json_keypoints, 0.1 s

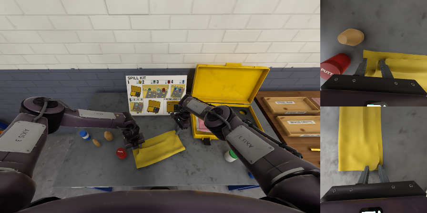R 526 -107 28, -29 30 -91, 90 42 -15, 26. L 418 148 24, 0 0 -100, 37 -93 0, 38. Base. Head 0 52. Camera 134 0 798, 62 0 -79, 0 -100 0
{"right": {"points": [561.1, -143.6, 136.5, 505.4, -116.9, 31.1, 546.3, -97.9, 24.2]}, "left": {"points": [418.4, 147.6, 143.7, 429.0, 121.2, 23.6, 407.9, 175.0, 23.8]}, "base": [0.0, 0.0, 0.000], "head": [0.000, 0.899]}

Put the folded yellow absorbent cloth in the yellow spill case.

{"right": {"points": [563.9, -141.6, 139.1, 510.5, -114.6, 32.6, 551.7, -95.8, 26.5]}, "left": {"points": [418.6, 147.3, 151.4, 429.1, 120.9, 31.3, 407.9, 174.6, 31.5]}, "base": [0.0, -0.2, 0.000]}
